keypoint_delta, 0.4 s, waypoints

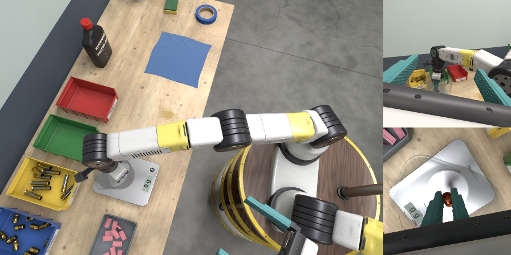R -232 839 125, -6 99 -8, -79 0 61, 17. L 116 492 -30, -82 7 57, 57 22 79, 110. Camera 923, 4 94 35, 100 -5 0

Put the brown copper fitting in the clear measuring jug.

R500509499511500491486500510 L500500500
